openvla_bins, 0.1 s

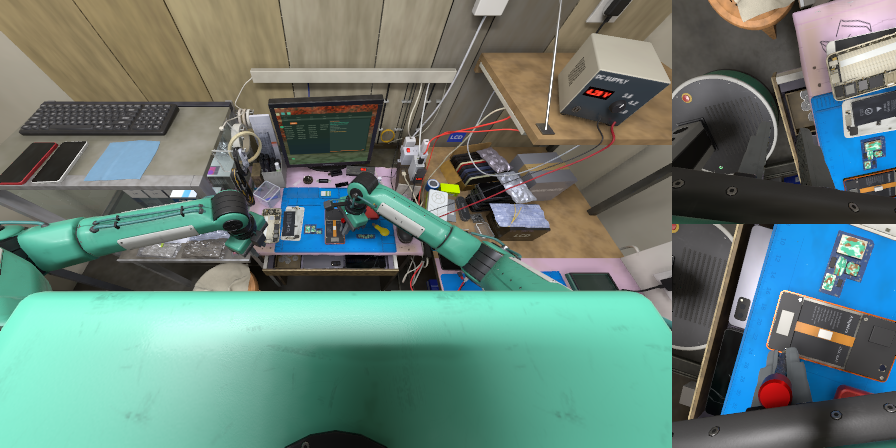R 29 21 795, -23 60 77, -46 -76 46, 6. L -236 74 681, -1 50 87, 42 -79 46, 27. Base. Head 0 60. Camera 765, 0 -50 -87

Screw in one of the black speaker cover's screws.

127 128 129 128 107 91 0 128 128 128 128 128 128 62 128 128 128 128 128
